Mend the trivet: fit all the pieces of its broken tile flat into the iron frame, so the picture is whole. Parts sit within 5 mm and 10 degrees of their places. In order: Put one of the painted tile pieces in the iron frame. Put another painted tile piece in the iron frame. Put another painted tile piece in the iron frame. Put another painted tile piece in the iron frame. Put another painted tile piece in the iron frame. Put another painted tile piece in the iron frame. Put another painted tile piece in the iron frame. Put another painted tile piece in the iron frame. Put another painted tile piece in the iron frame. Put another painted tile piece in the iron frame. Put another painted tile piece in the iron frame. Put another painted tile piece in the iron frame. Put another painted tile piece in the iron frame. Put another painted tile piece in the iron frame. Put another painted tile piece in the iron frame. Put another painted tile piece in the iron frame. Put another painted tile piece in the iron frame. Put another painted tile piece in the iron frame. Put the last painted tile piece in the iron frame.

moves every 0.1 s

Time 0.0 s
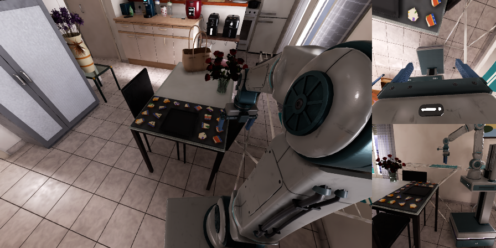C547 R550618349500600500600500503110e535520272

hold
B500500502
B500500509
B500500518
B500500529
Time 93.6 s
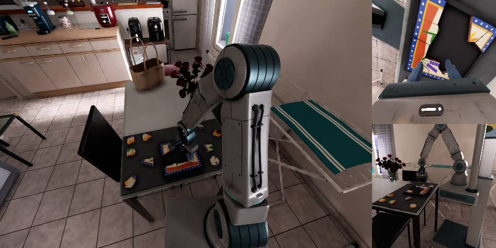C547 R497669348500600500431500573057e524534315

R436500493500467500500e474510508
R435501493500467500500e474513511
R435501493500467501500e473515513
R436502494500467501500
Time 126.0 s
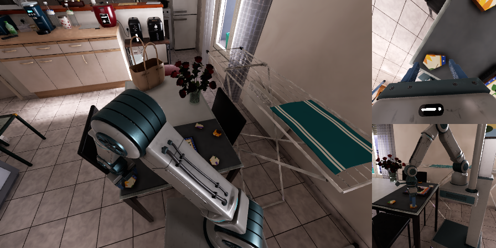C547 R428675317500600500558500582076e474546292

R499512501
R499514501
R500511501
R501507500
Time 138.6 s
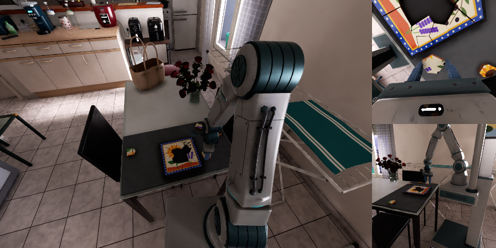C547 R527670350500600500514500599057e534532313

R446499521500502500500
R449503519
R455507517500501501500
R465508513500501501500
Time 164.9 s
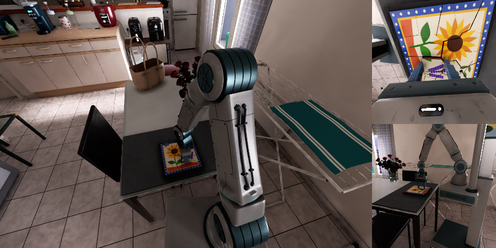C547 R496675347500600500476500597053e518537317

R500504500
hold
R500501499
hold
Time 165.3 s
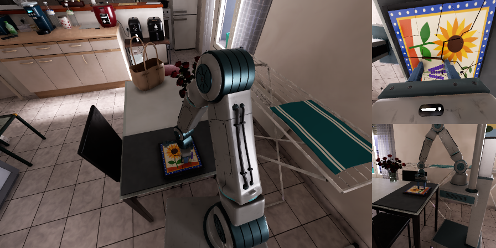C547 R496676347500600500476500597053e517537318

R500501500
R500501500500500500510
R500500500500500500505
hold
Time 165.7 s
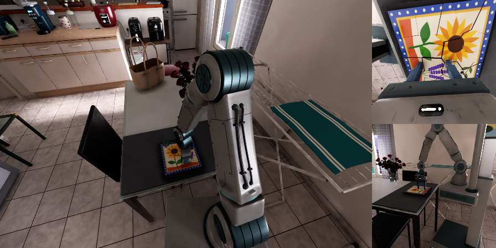C547 R496676347500600500476500597058e517538319

hold
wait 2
R500493500e500496493
R501483499500500500540
R503470494500500500540
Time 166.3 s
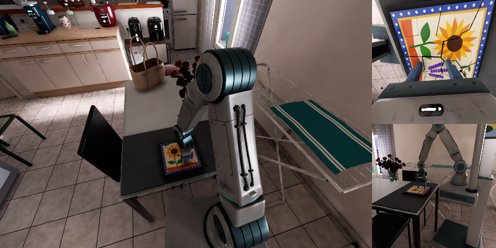C547 R496673347500600500476500597076e518536315

R506460487500500500533
R509454482
R510452480
R510456480
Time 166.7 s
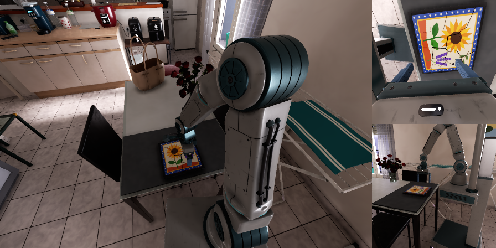C547 R499656341500600501476499597109e525526297

R509462481
R506474485
R504484490
R502493496
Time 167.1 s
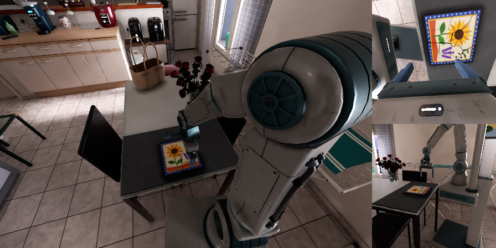C547 R502644335500600501476499597109e529521281

hold
hold
hold
hold
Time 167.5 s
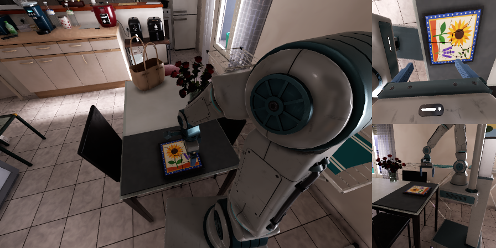C547 R502643334500600500476500597109e529521280

hold
hold
hold
hold
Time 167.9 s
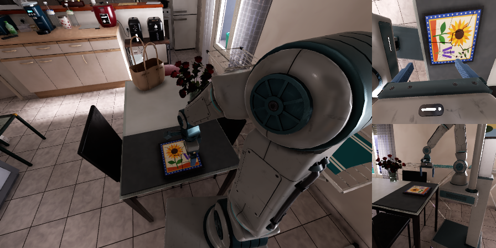C547 R502643334500600500476500597109e529521280

hold
hold
hold
hold
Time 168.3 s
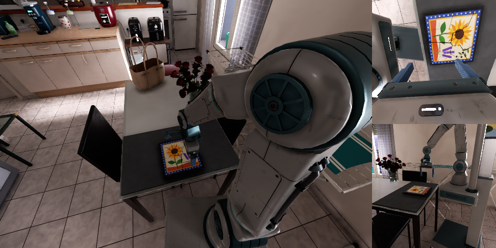C547 R502643334500600500476500597109e529521280

done
